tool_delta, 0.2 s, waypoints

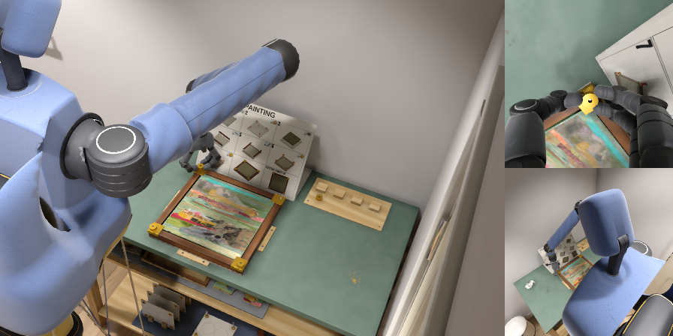R -127 1527 1559, 0 100 0, 89 0 45, 16, tips 0 -21 160, 15 17 160, -15 18 160. Base. Camera 1571, 3 70 72, 100 -5 0

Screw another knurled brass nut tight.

R501500499500500521499t500501498i500499499m500499499 B500500500
